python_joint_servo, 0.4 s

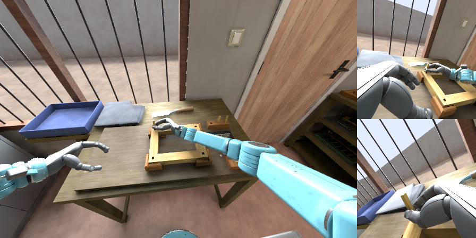R joints 58 13 -78 52 18 13 117, 623 49 83, 6 96 -27, 100 -5 3, 2, tips 25 41 123, 20 60 125, 5 57 125. L joints -37 98 11 124 6 8 132, 405 231 180, -4 -82 -58, -100 5 0, 56, tips 15 -11 124, 21 -82 126, 4 -82 126. Torso joints 315. Base. Head -9 43. Camera 145 -12 576, 73 -11 -68, -15 -99 0
right.servo_j([1.013, 0.234, -1.361, 0.905, 0.318, 0.220, 2.036])
right.gripper.move(0.002)
right.move_thumb(0.025, 0.041, 0.123)
right.move_index(0.020, 0.060, 0.125)
right.move_middle(0.005, 0.057, 0.125)
left.servo_j([-0.643, 1.711, 0.185, 2.158, 0.112, 0.142, 2.299])
left.gripper.move(0.056)
left.move_thumb(0.015, -0.011, 0.124)
left.move_index(0.021, -0.082, 0.126)
left.move_middle(0.004, -0.082, 0.126)
torso.move(0.315)
base.move(0.000, 0.000, 0.000)
head.move(-0.151, 0.749)

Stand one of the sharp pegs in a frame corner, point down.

right.servo_j([1.031, 0.270, -1.391, 0.977, 0.330, 0.150, 2.058])
right.gripper.move(0.007)
right.move_thumb(0.025, 0.039, 0.123)
right.move_index(0.021, 0.061, 0.125)
right.move_middle(0.005, 0.060, 0.124)
left.servo_j([-0.636, 1.713, 0.181, 2.159, 0.112, 0.141, 2.302])
left.move_index(0.021, -0.083, 0.126)
left.move_middle(0.004, -0.083, 0.126)
